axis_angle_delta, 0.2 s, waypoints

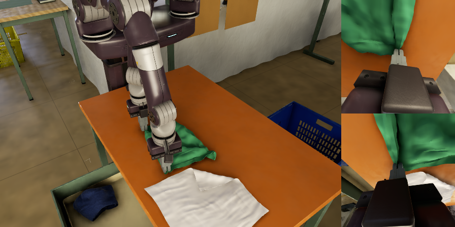R 493 -183 813, 0 0 -100, 21 98 0, 2. L 276 -149 813, 0 0 -100, -20 -98 0, 1. Base. Camera 992 -461 1481, -67 41 -62, 54 84 -3

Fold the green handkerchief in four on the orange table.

right position: -0.1 0.0 -0.4; rotation: 0.84 -0.32 -0.44 0.6; gripper: 0.3
left position: 0.0 0.1 -0.5; rotation: 0.21 -0.30 -0.93 0.2; gripper: 0.0
base: 0.0 0.0 0.0
